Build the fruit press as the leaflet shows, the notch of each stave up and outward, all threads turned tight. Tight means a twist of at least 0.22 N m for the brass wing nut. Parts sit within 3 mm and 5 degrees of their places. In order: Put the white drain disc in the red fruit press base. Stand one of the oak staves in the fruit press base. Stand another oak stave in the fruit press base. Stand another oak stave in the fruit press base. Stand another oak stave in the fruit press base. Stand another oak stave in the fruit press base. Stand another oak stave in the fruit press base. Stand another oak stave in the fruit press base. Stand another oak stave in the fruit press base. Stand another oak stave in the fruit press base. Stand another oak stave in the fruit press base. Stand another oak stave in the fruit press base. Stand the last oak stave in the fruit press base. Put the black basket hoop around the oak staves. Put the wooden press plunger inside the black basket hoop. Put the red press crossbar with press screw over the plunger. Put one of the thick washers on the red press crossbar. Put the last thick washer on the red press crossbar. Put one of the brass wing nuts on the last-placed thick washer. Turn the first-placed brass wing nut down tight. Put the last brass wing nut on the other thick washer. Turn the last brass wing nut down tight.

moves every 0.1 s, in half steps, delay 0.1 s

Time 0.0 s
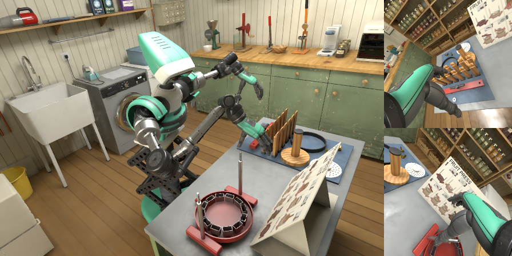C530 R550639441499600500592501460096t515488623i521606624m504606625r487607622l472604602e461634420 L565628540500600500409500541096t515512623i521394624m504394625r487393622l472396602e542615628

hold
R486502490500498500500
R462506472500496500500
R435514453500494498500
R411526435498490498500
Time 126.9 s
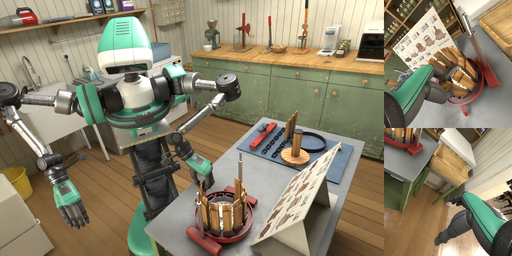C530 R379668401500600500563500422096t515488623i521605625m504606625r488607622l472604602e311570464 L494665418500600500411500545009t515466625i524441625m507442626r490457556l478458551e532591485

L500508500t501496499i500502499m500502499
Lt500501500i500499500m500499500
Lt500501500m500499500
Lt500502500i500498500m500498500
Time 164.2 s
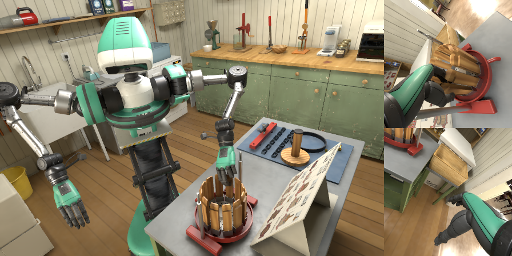C530 R379668401500600500563500422096t515488623i521605625m504606625r488607622l472604602e311570464 L521667427525595484541505591025t515473625i523433626m507433625r490458560l478460554e549597532

hold
L500494500r500501505l501501504e500492498
L500470500r500500502l500500502e500486504
L500442500r500500501l500500501e500486514
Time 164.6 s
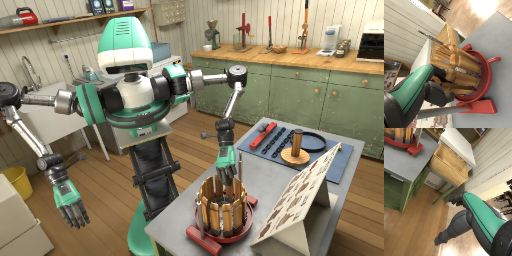C530 R379668401500600500563500422096t515488623i521605625m504606625r488607622l472604602e311570464 L521666427525595484541505591025t515473625i523433626m507433625r490460565l479461559e549597532

L500414504500496502500e498482516
L504396508502492504500e498476518
L514388524504486506500
L527390542506482510500
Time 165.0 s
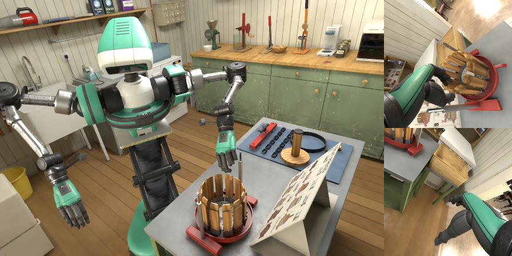C530 R379668401500600500563500422096t515488623i521605625m504606625r488607622l472604602e311570464 L521647428524596485537505593025t515473625i523433626m507433625r490460566l479461559e549593535

L541404564506478512500
L555424579506476512500
L567448591506474512500
L577466593506474514500
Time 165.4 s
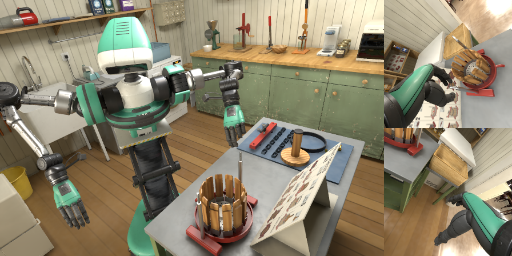C530 R379668401500600500563500422096t515488623i521605625m504606625r488607622l472604602e311570464 L533627445518598493518504598025t515473625i523433626m507433625r490460566l479461559e546595553

L587492589504474514500
L597510583504472514500e467542566
L605522577504472514500
L607522569504476512500
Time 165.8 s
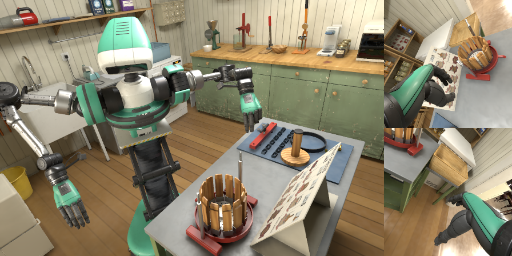C530 R379668401500600500563500422096t515488623i521605625m504606625r488607622l472604602e311570464 L550627461509600497501503600025t515473625i523433626m507433625r490460566l479461559e541601565

L611524565504478510500
L611520561502480510500
L611520561500484506500e494512506
L611520559500490504500
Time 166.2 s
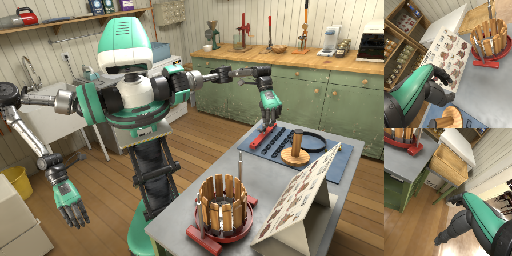C530 R379668401500600500563500422096t515488623i521605625m504606625r488607622l472604602e311570464 L573631474501600500485500599025t515473625i523433626m507433625r490460566l479461559e537605572

L611520559
L607522557
L589522547502498498500
L568518535
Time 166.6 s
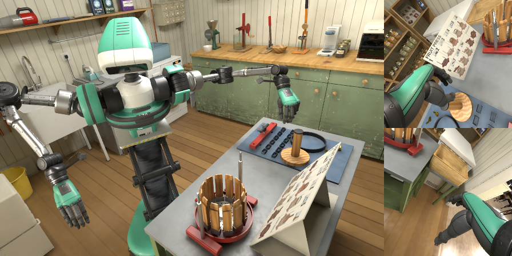C530 R379668401500600500563500422096t515488623i521605625m504606625r488607622l472604602e311570464 L596636487499600500482500598025t515473625i523433626m507433625r490460566l479461559e538605571

L538510520
L512504508500500498500
hold
hold
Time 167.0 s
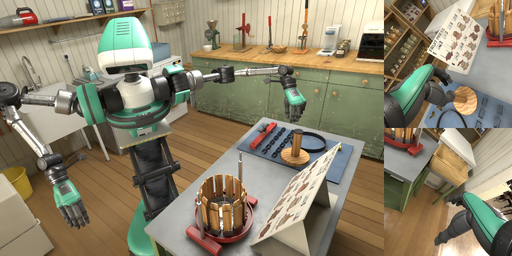C530 R379668401500600500563500422096t515488623i521605625m504606625r488607622l472604602e311570464 L603638490500600500482500598025t515473625i523433626m507433625r490460566l479461559e540604568

hold
B498502499
B495506497
B492511494
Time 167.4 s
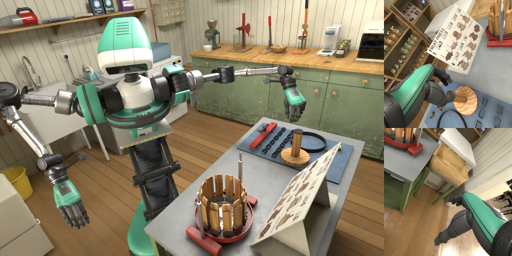C530 R379669402500600501563500422096t515488623i521605625m504606625r488607622l472604602e312570465 L603638490500600501482499598025t515473625i523433626m507433625r490460566l479461559e540604569

L502500504 B488516492
B485521490
B482525488
B480528486
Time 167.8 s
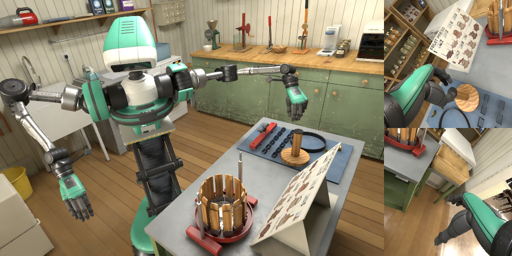C530 R381668411500600500561500420096t515488623i521605625m504606625r488607622l472604602e314570474 L607638494500600500484500599025t515473625i523433626m507433625r490460566l479461559e545604573

B477531485
B475534483
B473536482
B472538481
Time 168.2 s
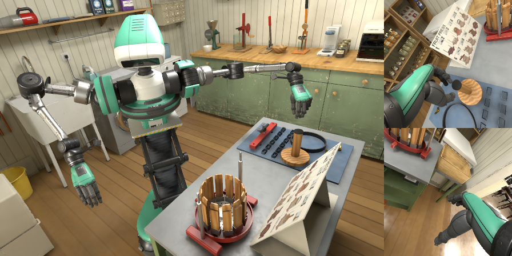C530 R385668430500600500556500417096t515488623i521605625m504606625r488607622l472604602e322570498 L615638500500600500490500599025t515473625i523433626m507433625r490460566l479461559e559604584

B470540480
B470542479
B470542479
B470541480
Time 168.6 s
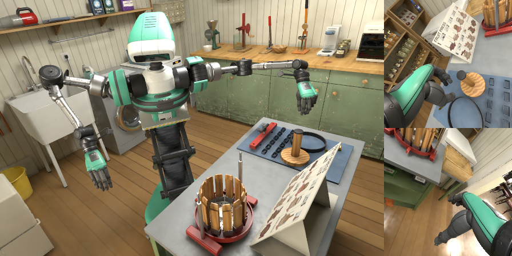C530 R390668449500600500552500414096t515488623i521605625m504606625r488607622l472604602e330570517 L624638507500600500495500600025t515473625i523433626m507433625r490460566l479461559e570604592

B470540480
B471539481
B473538481
B475535483
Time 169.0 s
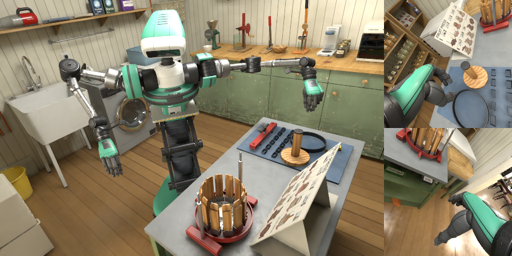C530 R398668471500600500546500411096t515488623i521605625m504606625r488607622l472604602e344570546 L635638514500600500502500600025t515473625i523433626m507433625r490460566l479461559e588604603

B476532484
B478529486
B481526487
B484521489
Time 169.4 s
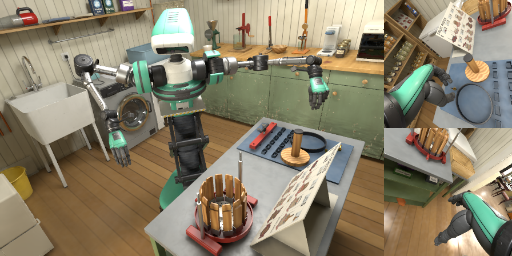C530 R403668485500600500542500409096t515488623i521605625m504606625r488607622l472604602e351570560 L642638518500600500506500600025t515473625i523433626m507433625r490460566l479461559e597604608

B487517491
B491513494
B494508496
hold
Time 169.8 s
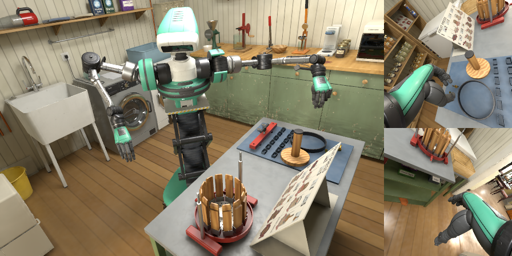C530 R407668493500600500540500408096t515488623i521605625m504606625r488607622l472604602e357570570 L646638520500600500508500600025t515473625i523433626m507433625r490460566l479461559e604604612

hold
hold
hold
hold
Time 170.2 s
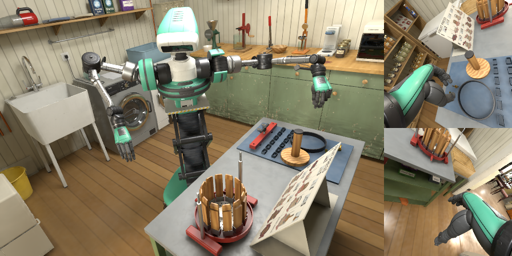C530 R406668493500600500540500408096t515488623i521605625m504606625r488607622l472604602e357570571 L645638519500600500508500600025t515473625i523433626m507433625r490460566l479461559e605604612

hold
hold
hold
hold
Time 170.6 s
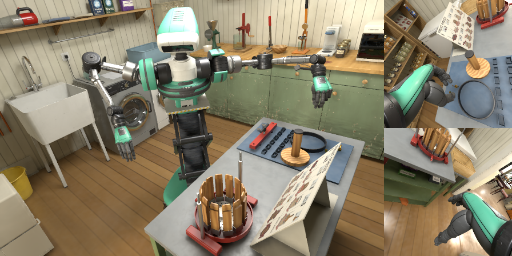C530 R407668493500600500540500408096t515488623i521605625m504606625r488607622l472604602e357570571 L646638520500600500508500600025t515473625i523433626m507433625r490460566l479461559e605604612

L506530508t500498500i500502500m500501500
L510564520494500500500t500493499i500504499m500503499r500500499l500500499
L512592540472500502500t500498500i500502500m500501500r500500501l501500500
L511606558448500505500m500501500r500500501l500500501e455576583
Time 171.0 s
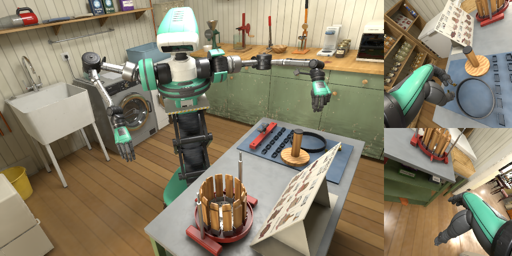C530 R407668493500600500540500408096t515488623i521605625m504606625r488607622l472604602e357570571 L647650523500600492509508599018t515469624i523436625m507435625r490460565l479461559e603607618

L505610580428498507500l500500501
L497608586420498507500
L493598576430498505500
L491582558446500503500
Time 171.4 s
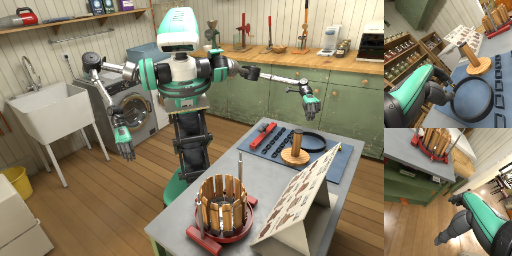C530 R407668493500600500540500408096t515488623i521605625m504606625r488607622l472604602e357570571 L648669537496586448506552585020t515470625i523435626m507435625r490460566l478461560e591627631

L494558532470500502500
L496536510
L498516502
L500504502
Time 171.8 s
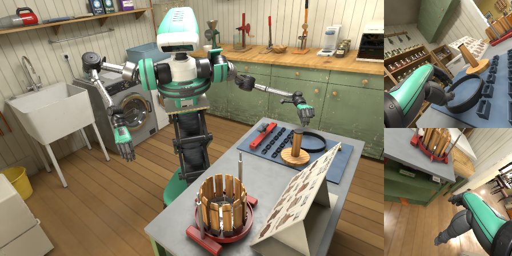C530 R406668493500600500540500408096t515488623i521605625m504606625r488607622l472604602e357570571 L647679542495574433505567574020t515470625i523436626m507435625r490459566l478461560e582642628

hold
hold
hold
L500516508500500498500
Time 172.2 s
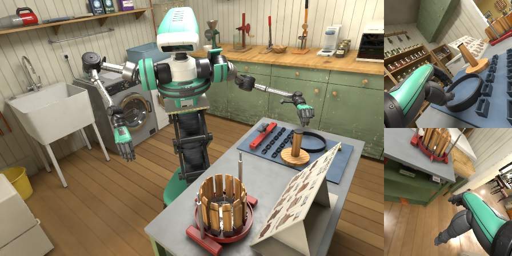C530 R407668493500600500540500408096t515488623i521605625m504606625r488607622l472604602e357570571 L647679542495574433505567574020t515470625i523436626m507435625r490459566l478461560e582642628

L500534514
L498550510
L500558504
L500554500
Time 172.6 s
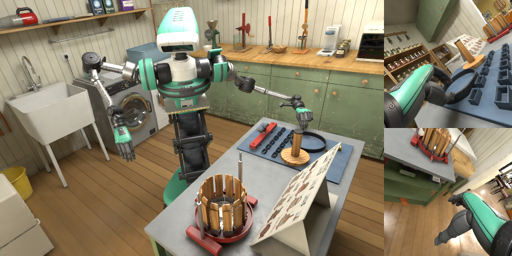C530 R407668493500600500540500408096t515488623i521605625m504606625r488607622l472604602e357570571 L647687544495574433506567574020t515470625i523435626m507435625r490459566l478461560e581644626

L500540500
L498522500
hold
Lt500506501
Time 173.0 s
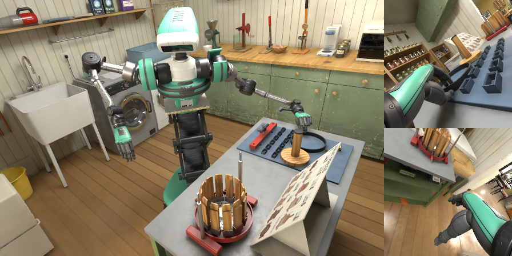C530 R406668493500600500540500408096t515488623i521605625m504606625r488607622l472604602e357570571 L647694545496574433506567574015t515466623i523435626m507435625r490459566l478461560e582646621

Lt500503501i500504499m500502500
Lt500500501i500506499m500505500
Li500505500
Lt500500501i500499500m500505500
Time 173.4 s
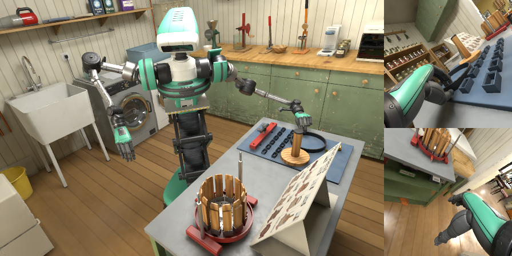C530 R406668493500600500540500408096t515488623i521605625m504606625r488607622l472604602e357570571 L647694545495574433506567574011t515464623i524438625m507438625r490459566l478461560e582646621

Lt500500501i500498500m500499500
Lt500500501
Lt500499501
Lt500499501
Lt500503501i500501500m500501500
Lt501494498i499505499m499505498r500500498l500500499
Lt502486494i499510497m499510496r500500497l501500497
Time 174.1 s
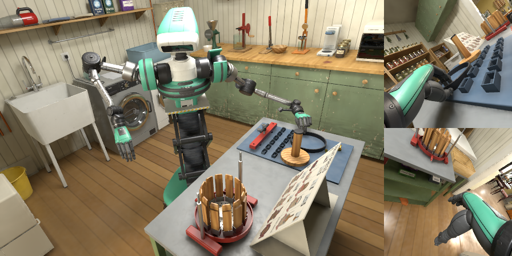C530 R406668493500600500540500408096t515488623i521605625m504606625r488607622l472604602e357570571 L647694545495574433506567574008t515460624i524437626m507438626r490459566l478461560e582647621

Lt503479490i498512496m499512495
Lm500510495r500500497l501499497
Lm500511495r500500497
L500494498i499511496r500500497l500500498
L502476500t502482492r500500497l500500498
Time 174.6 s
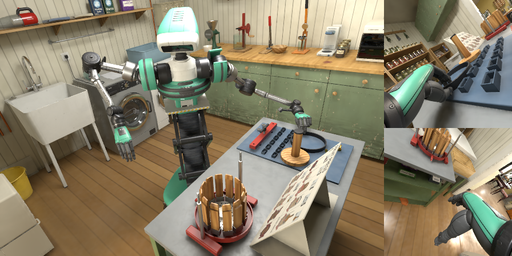C530 R407668493500600500540500408096t515488623i521605625m504606625r488607622l472604602e357570571 L647695545495575434506567574002t515457622i523440625m507440625r490459562l479460556e582647621

L502452500l500500498
L500424500r500499497l500499498e500476538
L496402500
L494390496r500499498l500499498
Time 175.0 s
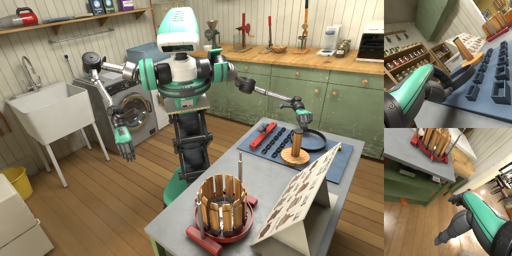C530 R407668493500600500540500408096t515488623i521605625m504606625r488607622l472604602e357570571 L647684544495575434506566575004t515458623i524439625m507439626r490459558l479460553e581642629

L490388492
L486388484r499499498
L482388480
L478392474
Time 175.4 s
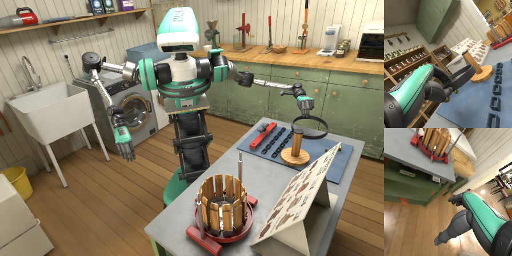C530 R407668493500600500540500408096t515488623i521605625m504606625r488607622l472604602e357570571 L645660542496576435506566575004t515458623i524439625m507439626r490458556l478459551e581635636

L472396468
L466400460
L459406454
L453412449
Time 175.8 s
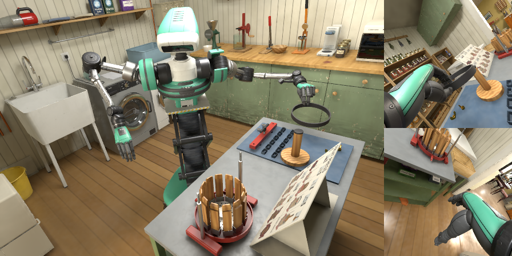C530 R407668493500600500540500408096t515488623i521605625m504606625r488607622l472604602e357570571 L639641535496576435506566575004t515458623i524439625m507439626r490458556l478459551e583630639

L447420443
L443428437t503482492m498513493r500499500l500499499
L439436433
L435444429
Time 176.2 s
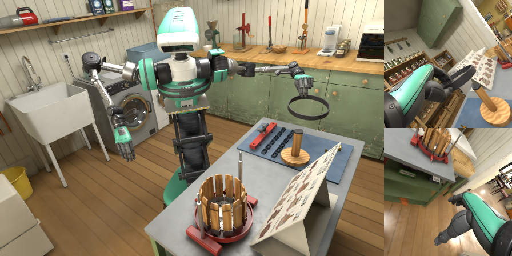C530 R407668493500600500540500408096t515488623i521605625m504606625r488607622l472604602e357570571 L628625523496575435506566575004t515458623i524439625m507439626r490458556l478458551e587622639

L435452425496498500500
L433456425496494500500
L433458427496492500500
L439464435496492498500
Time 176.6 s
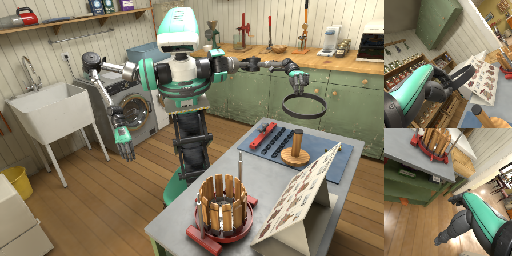C530 R407668493500600500540500408096t515488623i521605625m504606625r488607622l472604602e357570571 L614615507496575434504566575004t515458623i524439625m506439626r490457556l478458550e594611635

L445470443496492498500
L447476449496492500500
L447480451496492502500e521482458
L447482451496492502500e523516450
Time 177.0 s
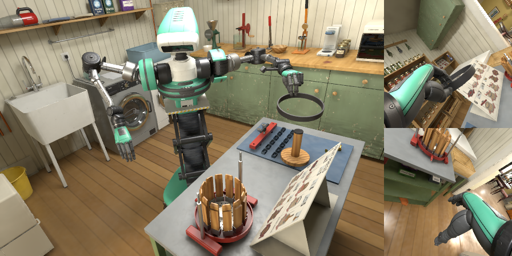C530 R407668493500600500540500408096t515488623i521605625m504606625r488607622l472604602e357570571 L601609494501575434501566575004t515458623i524439625m506439626r490457556l478458550e599597628

L449484449496490500500e525522444
L439492441496488500500
L425500435494486500500
L415512433494486498500
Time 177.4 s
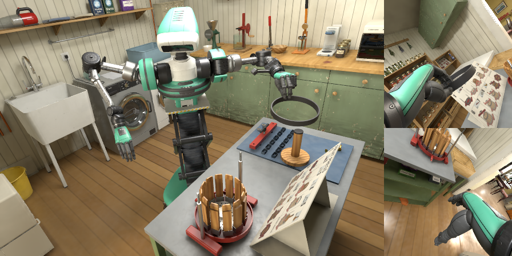C530 R407668493500600500540500408096t515488623i521605625m504606625r488607622l472604602e357570571 L589607482504575434496566575004t515458623i524439625m506439626r490457556l478458550e605600614

L413520437496486498500t504483493i497513495
L409520441496484498500
L405514443494484498500
L403510445494484500500
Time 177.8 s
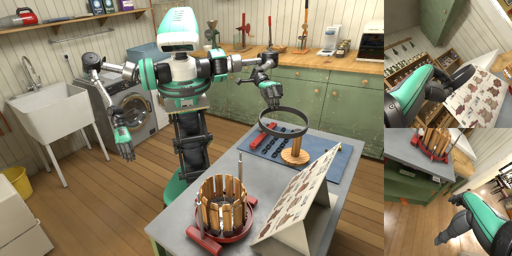C530 R407668493500600500540500408096t515488623i521605625m504606625r488607622l472604602e357570571 L571612468512574434488567573004t515458623i523439625m506439626r490457556l478458550e608596592

L403506445496484500500
L401504447496484498500
L399502447496486498500e436488371
L399500447496486498500e425488379
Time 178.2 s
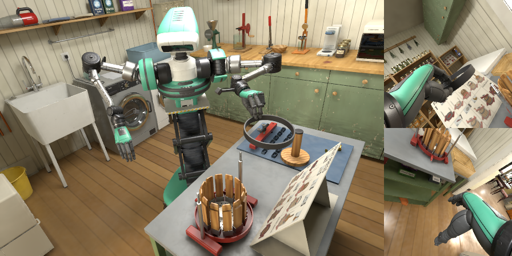C530 R407668493500600500540500408096t515488623i521605625m504606625r488607622l472604602e357570571 L551614456519573434480569570004t515458623i523439625m506440626r490457556l478458550e601593563

L401498449496486498500e417492391
L399502449496486498500e405500399
L399508449496486498500e395502409
L401516451496488498500e389510421
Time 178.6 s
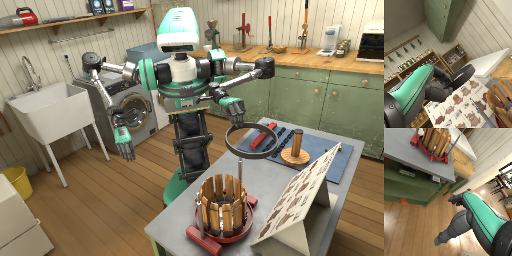C530 R407668493500600500540500408096t515488623i521605625m504606625r488607622l472604602e357570571 L530615445527572436473569567004t515458623i523439625m506440626r490457556l478458550e583592539

L405528453496488498500t503483493m500514492e391518437
L413544455496488498500e387530447
L421558459494490498500e394536461
L438576467496490496500e404546475
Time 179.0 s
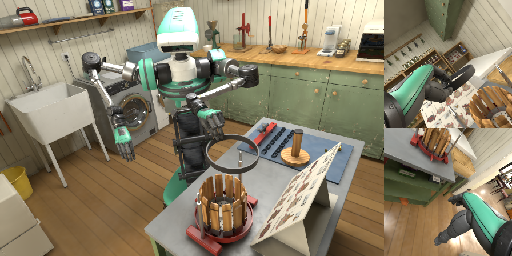C530 R406668493500600500540500408096t515488623i521605625m504606625r488607622l472604602e357570571 L510621434533571438466570563004t515458623i523439625m507440626r490457556l478458550e559595525

L454588477496490498500e416550485
L472590486496492498500e436550495
L486582492496496498500e456546501
L498560498e476532502
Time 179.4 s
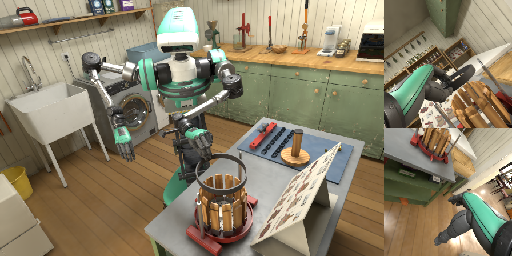C530 R406668493500600501540500408096t515488623i521605625m504606625r488607622l472604602e357570571 L499639429538570440462571560004t515459623i523439625m508440626r490457556l478458550e541605521

L502536502498500498500
L502518502
L500508502
hold
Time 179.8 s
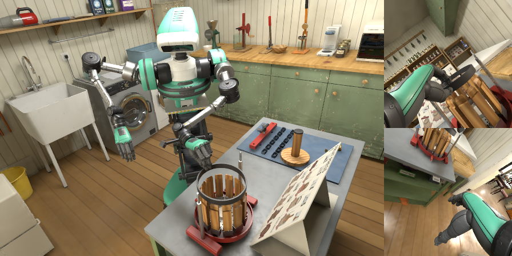C530 R407668493500600500540500408096t515488623i521605625m504606625r488607622l472604602e357570571 L499649428539570441462571559004t515459623i523439625m508440626r490457556l478458550e537610522

L500498502496500498500
hold
hold
hold
